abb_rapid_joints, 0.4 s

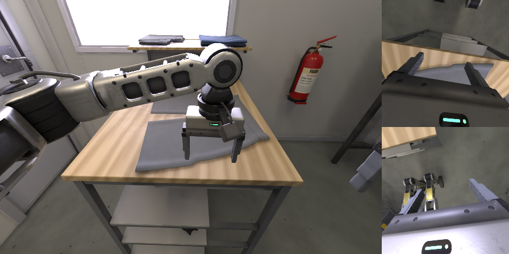R joints 154 84 -128 130 -68 106 -133, 284 -329 978, 0 0 -100, 0 -100 0, 110. L joints 91 5 -80 88 91 -101 78, 404 -47 917, 0 0 -100, 9 100 0, 101. Torso joints 308. Base. Head 0 35. Camera 128 0 1197, 81 0 -58, 0 -100 0
T_ROB_R: MoveAbsJ [154.5,83.8,-127.9,129.6,-68.2,106.2,-133.3], vmax, fine, tool0;
T_ROB_R: g_MoveTo 110.0;
T_ROB_L: MoveAbsJ [91.5,5.5,-79.6,87.9,91.1,-100.6,77.6], vmax, fine, tool0;
T_ROB_L: g_MoveTo 100.8;
Set_torso [307.7];
Set_base [0.0,0.0,0.0];
Set_head [0.0,35.4];

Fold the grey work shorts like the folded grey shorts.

T_ROB_L: MoveAbsJ [90.5,11.9,-78.9,90.6,90.6,-101.1,59.5], vmax, fine, tool0;
T_ROB_L: g_MoveTo 94.8;
Set_head [-0.1,35.5];
